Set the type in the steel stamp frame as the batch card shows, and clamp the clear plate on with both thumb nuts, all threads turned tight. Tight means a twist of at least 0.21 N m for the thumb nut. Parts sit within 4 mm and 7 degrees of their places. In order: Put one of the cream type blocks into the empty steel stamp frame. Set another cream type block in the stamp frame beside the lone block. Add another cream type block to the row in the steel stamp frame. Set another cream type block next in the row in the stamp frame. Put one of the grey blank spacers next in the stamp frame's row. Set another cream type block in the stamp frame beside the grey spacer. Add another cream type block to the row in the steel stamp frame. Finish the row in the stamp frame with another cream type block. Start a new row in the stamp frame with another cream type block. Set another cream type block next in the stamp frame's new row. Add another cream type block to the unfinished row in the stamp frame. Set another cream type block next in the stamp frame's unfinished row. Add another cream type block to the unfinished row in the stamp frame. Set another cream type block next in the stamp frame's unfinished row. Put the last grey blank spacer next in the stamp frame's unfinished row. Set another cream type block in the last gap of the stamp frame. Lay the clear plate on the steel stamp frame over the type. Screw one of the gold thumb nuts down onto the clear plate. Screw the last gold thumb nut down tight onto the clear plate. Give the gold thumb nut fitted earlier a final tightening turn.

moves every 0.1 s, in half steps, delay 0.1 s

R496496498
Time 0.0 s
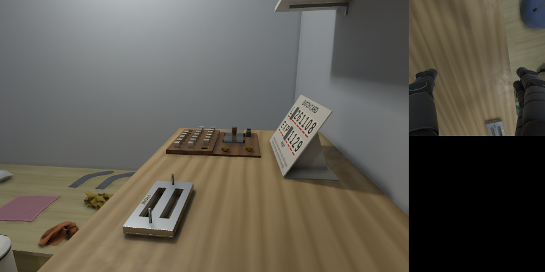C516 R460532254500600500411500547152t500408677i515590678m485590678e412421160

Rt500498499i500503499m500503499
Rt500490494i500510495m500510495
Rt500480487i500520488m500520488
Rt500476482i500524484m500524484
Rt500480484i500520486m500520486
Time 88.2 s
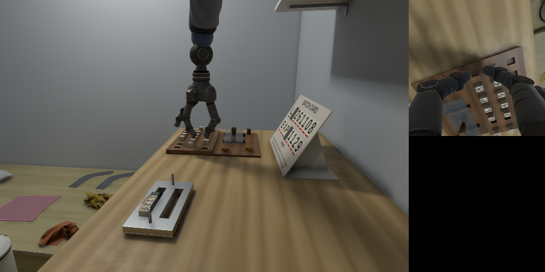C516 R503563478499600500415499552071t500476677i515521678m485618660e511426382

R523500593e486500598
R520502579502498496500
R513510553
R505518530
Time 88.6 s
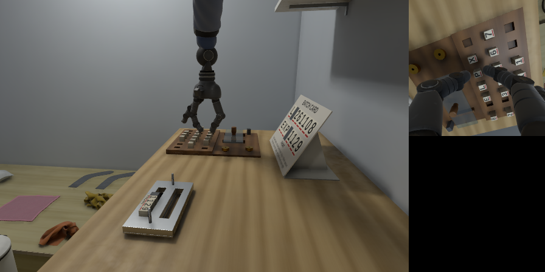C516 R507565495500600499414500551071t500476677i515521678m485618660e508426399

R502512512
hold
R497496497
hold
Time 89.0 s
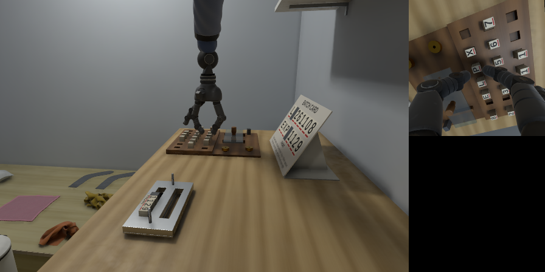C516 R508567497500600500414500551071t500476677i515521678m485618660e507427401

hold
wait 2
R498496495
hold
hold
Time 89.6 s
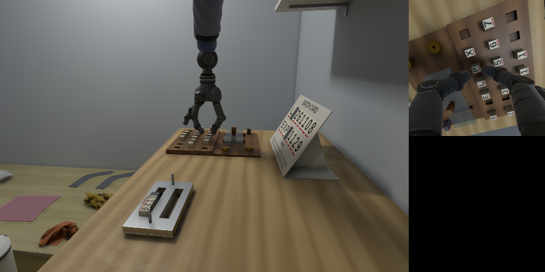C516 R508567497500600500414500551071t500476677i515521678m485618660e507427401

hold
R499506497
R500516496500498500500
R500520496
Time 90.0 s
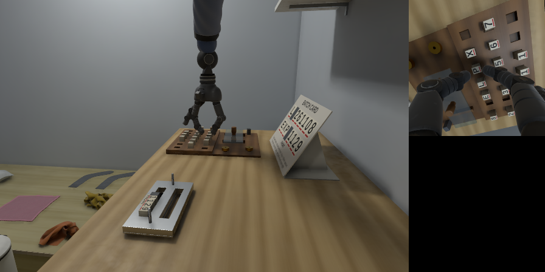C516 R508568496500600500414500551071t500476677i515521678m485618660e507428401

R498516499
R496512500
R496508498
hold
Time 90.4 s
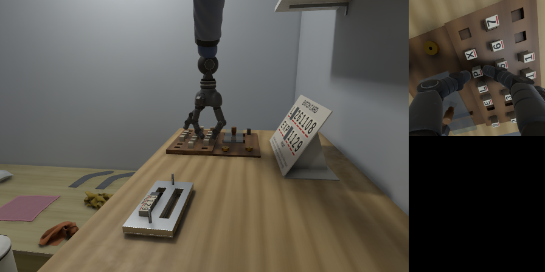C516 R508572496500600500414500551071t500476677i515521678m485618660e507429403

hold
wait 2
Rt500506500i500496500
hold
hold
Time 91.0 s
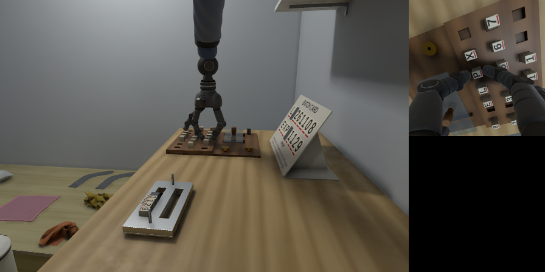C516 R508573496500600500414500551068t500478677i515519678m485618660e507429403

hold
Rt500503499i500497500
Rt500504499i500495500
Rt500505499i500494500
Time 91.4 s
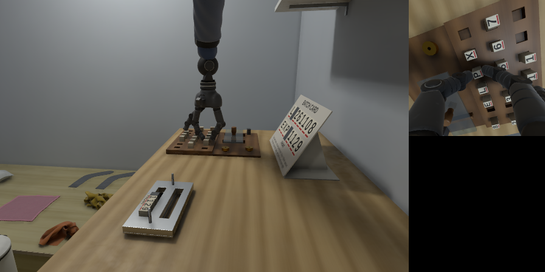C516 R508573496500600500414500551064t500481677i515518678m485618660e507429403

Rt500505499i500493499
Ri500492498
Rt500505498i500492496
hold
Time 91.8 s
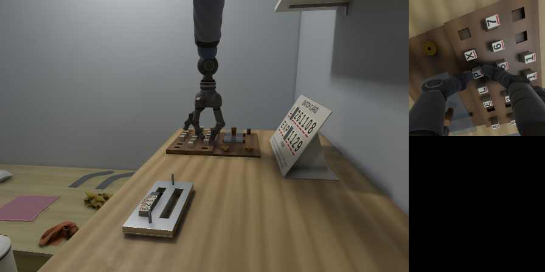C516 R508572496500600500414500551063t500482677i515517679m485618660e507429403

hold
R498478499
R495458496
R491440479e508480471
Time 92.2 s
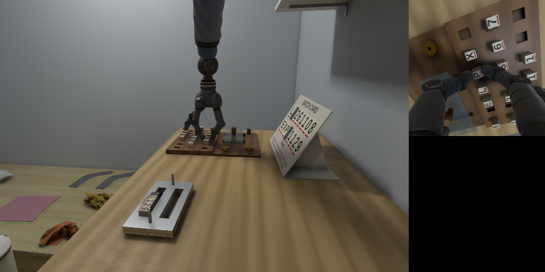C516 R508570497500600500414500551063t500482677i515517678m485618660e508428401

R486438455e511476451
R479456424499502502500
R472480400
R468494388499502502500
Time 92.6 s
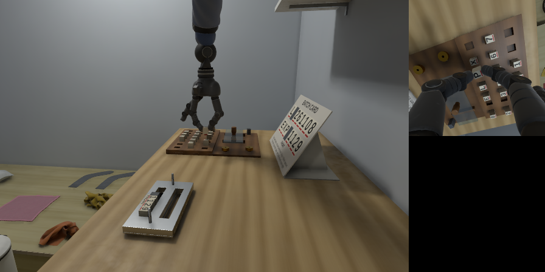C516 R505560485500600500414500551063t500482677i515517678m485618660e511425384

R467498390500502500500
R465498389
R465498389497502501500
R467496390
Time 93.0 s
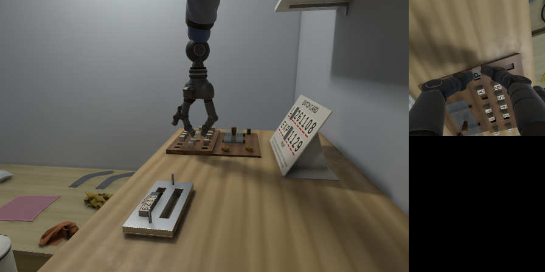C516 R498560462500600501415500552063t500482677i515517678m485618660e511427362

R467498390499502502500
R467498390500504500500
R468498388e480510390
R467496390e476512389
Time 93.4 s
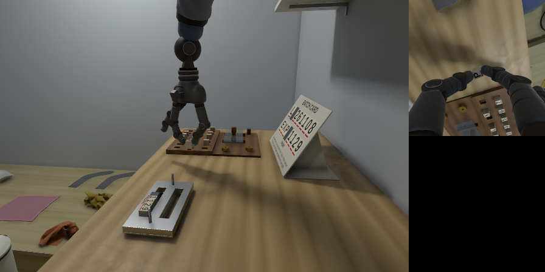C516 R491560439501600501416500554063t500482677i515517678m485618660e508429338

R467498390499502502500e470514388
R465498389e465510391
R467498390e459506388
R466496391499502502500e453506388
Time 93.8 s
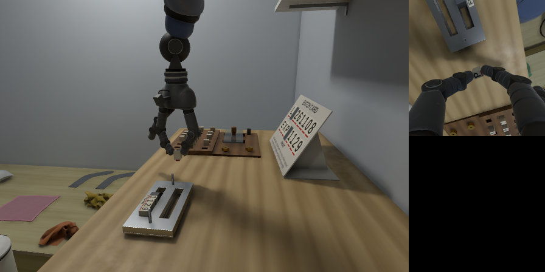C516 R485560415500600501416500555063t500482677i515517678m485618660e501431314

R468498392e447506392
R469502401500502500500e447498401
R474508416e453496420
R484518448498502499500e474502457
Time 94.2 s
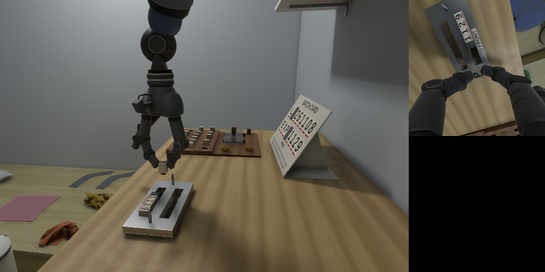C516 R478561394500600501417500556063t500482677i515517678m485618660e490431293

R492526477
R497520497
hold
hold
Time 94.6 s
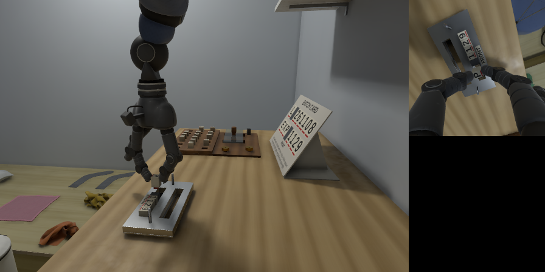C516 R477566389500600500417500556063t500482677i515517678m485618660e489431292

hold
hold
hold
R499498502
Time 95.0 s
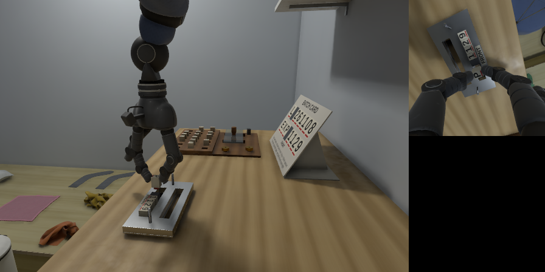C516 R477565388500600500417500557063t500482677i515517678m485618660e489431292

hold
hold
R497498501
hold
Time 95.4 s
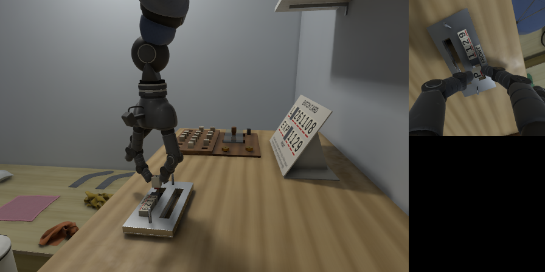C516 R477565389500600500417500556063t500482677i515517678m485618660e489431293

hold
R498500499502500501500
R500504500501502503500
R500508500
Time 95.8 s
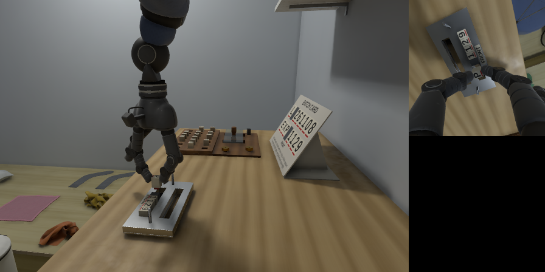C516 R477566389499600500418499557063t500482677i515517678m485618660e489431292

R499508502
R498510499
R496510498
R496508498
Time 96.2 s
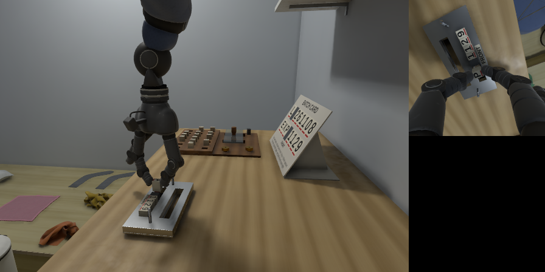C516 R477569389499600500418499557063t500482677i515517678m485618660e490431294

R498506499
R498508499
R497508497e497510497
R497508497e497510497
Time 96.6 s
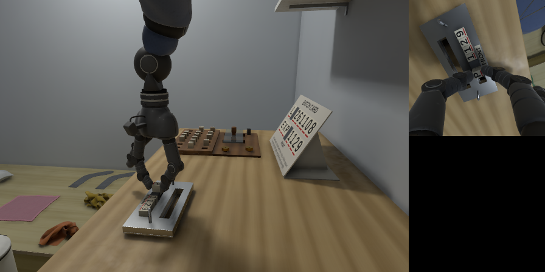C516 R477571389499600500418499557063t500482677i515517678m485618660e490432294

R499508497e500502496
R498506499e501500503
R499506502
R498504504
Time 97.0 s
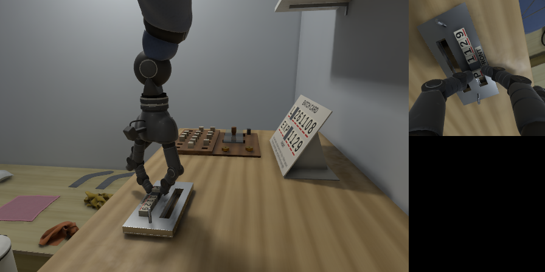C516 R477573388499600500418499557063t500482677i515517678m485618660e491433295

hold
hold
hold
R498498499t500490500i500504500
Rt500491499i500505500
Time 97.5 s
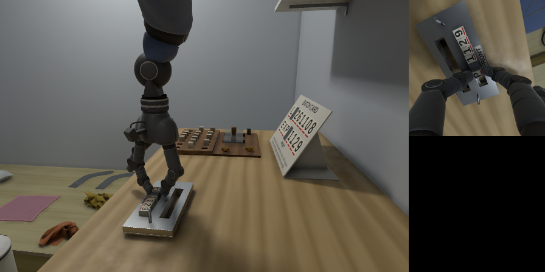C516 R477573389499600500418499557064t500481677i515517678m485618660e491433295

Rt500492498i500507500
Rt500496500i500503500
Rt500501501i500499500
Rt500502501i500498500
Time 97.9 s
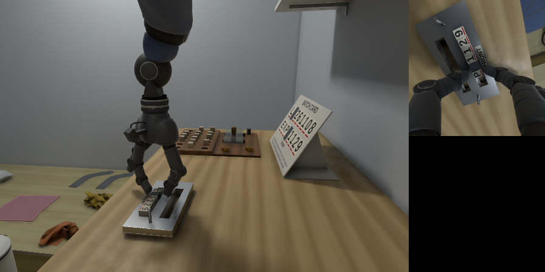C516 R477573389499600500418499557075t500473676i515522678m485618660e491433295

hold
Rt500502500
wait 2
R497472501
R501450509
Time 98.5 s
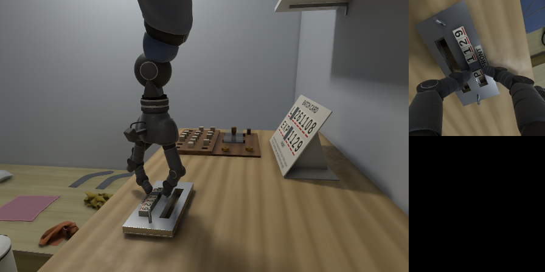C516 R477572389499600500418499557071t500476677i515521678m485618660e490432294

R509446541e510502517
R517458574e532508558
R527476597500498500500e547504592
R528492606e552494605
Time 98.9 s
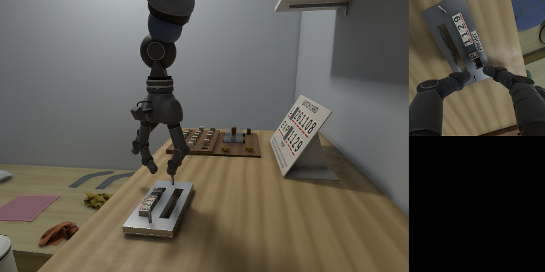C516 R481563402499600501418498557071t500476677i515521678m485618660e496432304

R530498607500498500500e548494615
R528496606500496500500e542496614
R527496604e535496609
R527496604501498498500
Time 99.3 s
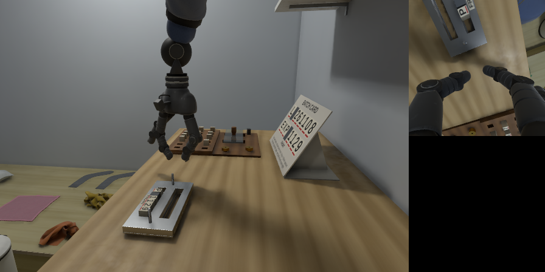C516 R488563424498600500417498555071t500476677i515521678m485618660e505431328

R528498602501498498500
R530496603
R528496602501498498500
R528496602501496498500
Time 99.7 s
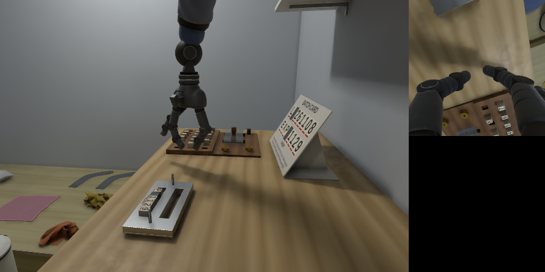C516 R494563447499600500416499554071t500476677i515521678m485618660e510428351

R528496602
R528496602e505488606
R528496602501498498500e499486608
R528496602e496490606
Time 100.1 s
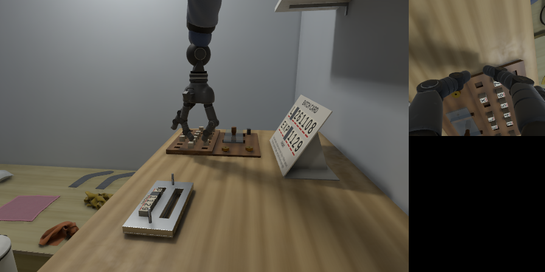C516 R501563469499600500415499552071t500476677i515521678m485618660e511426373

R523498591501498498500e491496596
R520502577501498498500e490496584
R513510553e489506560
R508518529e492508540
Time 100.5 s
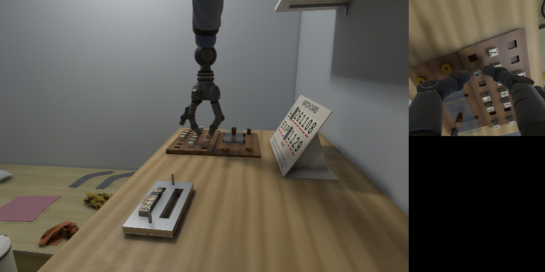C516 R506565486499600499414500551071t500476677i515521678m485618660e510425391

R503512510e496510520
Re499506508
hold
hold
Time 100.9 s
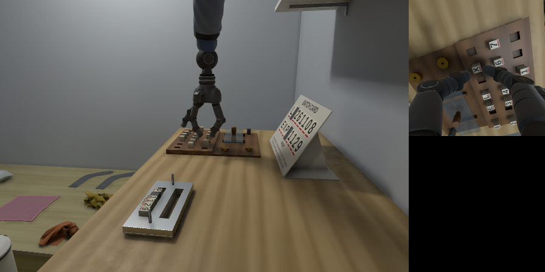C516 R506567487499600500414500551071t500476677i515521678m485618660e509426393

hold
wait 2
R497496497
hold
R497496497
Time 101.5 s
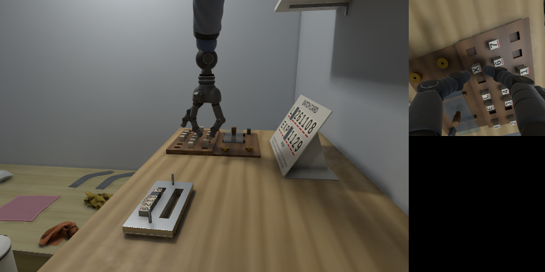C516 R506567487500600500414500551071t500476677i515521678m485618660e509426392

hold
hold
R498508499
R498518499500498500500
R498520499
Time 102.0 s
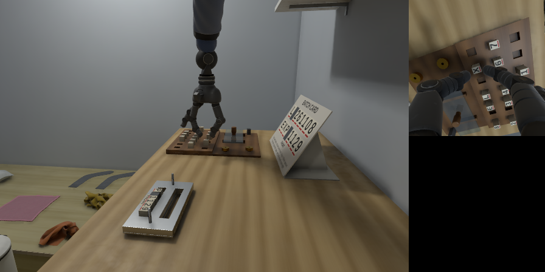C516 R506568487500600500414500551071t500476677i515521678m485618660e509426393

R498516499
R499512497
R497508497
hold
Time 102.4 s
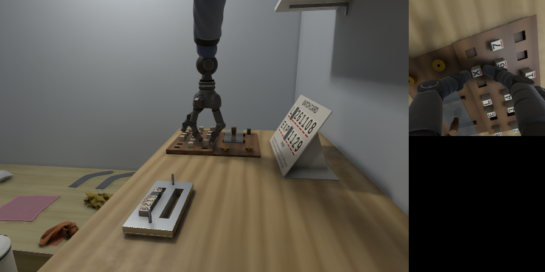C516 R506572487499600500414500550071t500476677i515521678m485618660e509428394

R498498499
hold
hold
Rt500506500i500496500
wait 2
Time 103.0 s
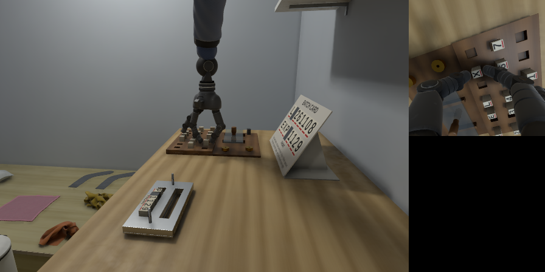C516 R506573487499600500414500550068t500479677i515519678m485618660e509428395

Ri500498500
Rt500503500i500496499
Ri500495499
Rt500504499i500493498
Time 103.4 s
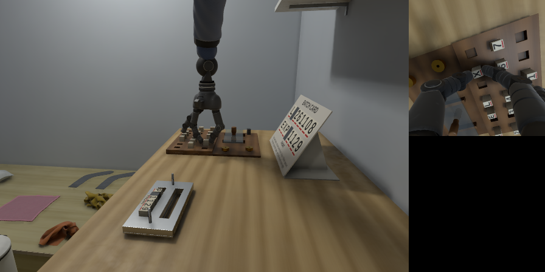C516 R506573487499600500414500550064t500481677i515518679m485618660e509428394

Ri500493498
Rt500505498i500492497
Rt500505497i500492497
hold
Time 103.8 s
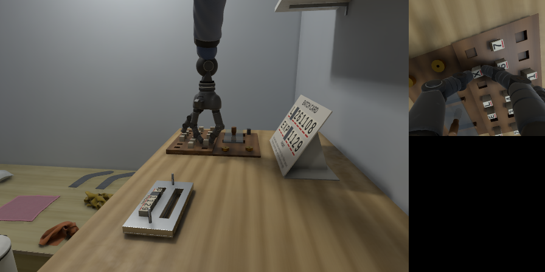C516 R506573487499600500414500550063t500482677i515517678m485618660e509428394

hold
R496478498
R496458494
R493440480e506482468
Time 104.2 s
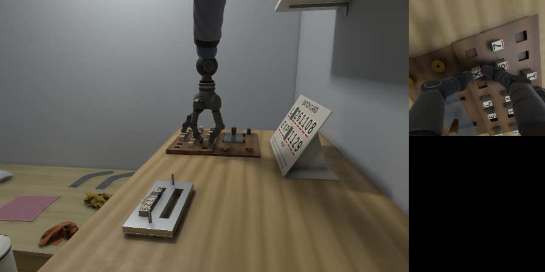C516 R506570487500600500414500550063t500482676i515517678m485618660e509427392

R484436459e508484449
R477454428500502500500e511494425
R470480404e509504409
R466496391500502500500e506510399
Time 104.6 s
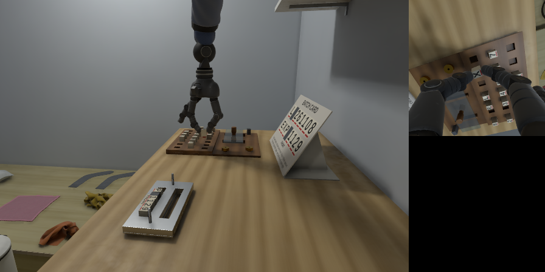C516 R503560476500600500414500551063t500482676i515517678m485618660e511425376

R466498391
R465498391497504501500
R465498391
R464496392500502500500
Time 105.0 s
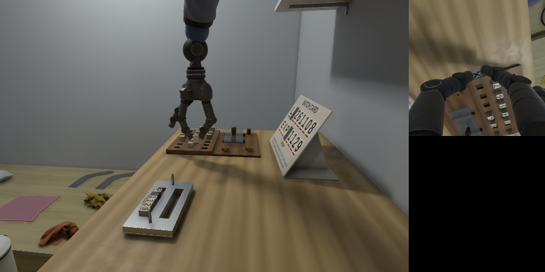C516 R496560453500600500415500553063t500482676i515517678m485618660e511428354

R466496391500502500500
R466498391
R466498391499502502500e473516392
R466498393e467520390
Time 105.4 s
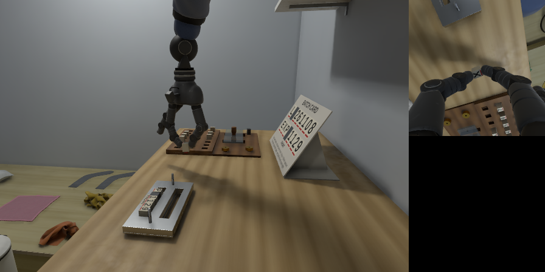C516 R489560431500600501416500554063t500482676i515517678m485618660e506430330

R466496393500502500500e461518389
R464498392498504499500e459510388
R466498393e453510392
R469502406499502502500
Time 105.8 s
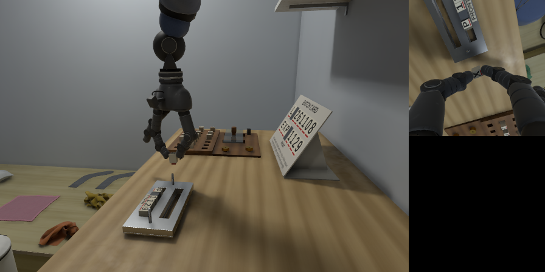C516 R482560408501600501417500556063t500482676i515517678m485618660e497433306

R474508420
R482520448
R492526477e490508487
R498520495e498510499
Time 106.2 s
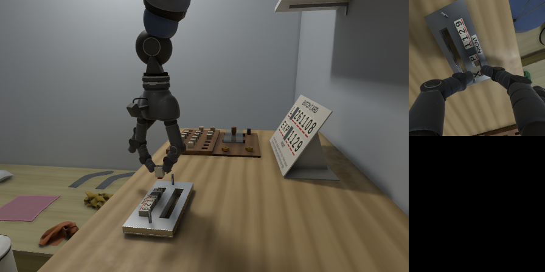C516 R478563394500600501417499556063t500482676i515517678m485618660e491433296

Re500502500
hold
hold
hold
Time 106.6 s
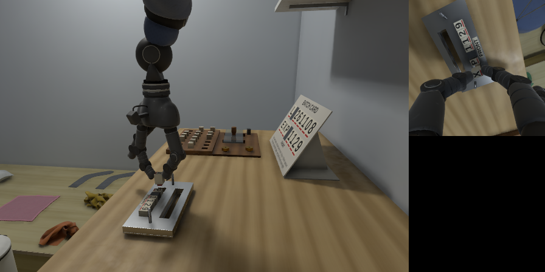C516 R478566393500600500417500556063t500482676i515517678m485618660e491433296

hold
R499498502
R498498504
hold
hold
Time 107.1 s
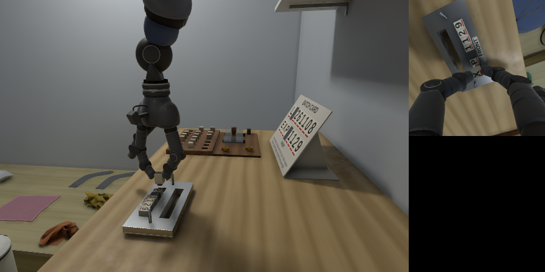C516 R478566394500600500417499556063t500482676i515517678m485618660e492433297

hold
R498500499499502502500
R500504500500502506500
R500508500501502509500
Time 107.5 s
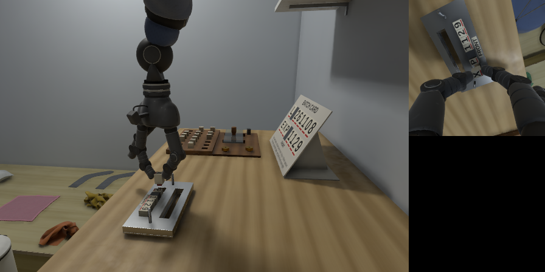C516 R478566394498600500418498557063t500482676i515517678m485618660e492433297

R498508499501500507500
R498508499
R497508501
R497510501
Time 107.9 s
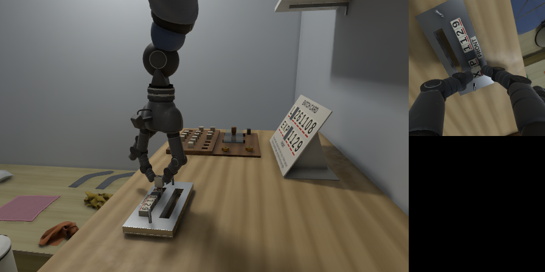C516 R478569394494600501418495557063t500482676i515517678m485618660e492434297

R498510499
R498508499
R498506499e498510499
R498506499e498510499
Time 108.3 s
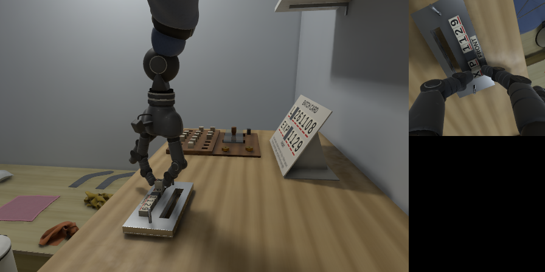C516 R478571394494600501418495557063t500482676i515517678m485618660e493434298

R498508499e500506504
R497508497e502498505
R498504495e499498497
R497502492
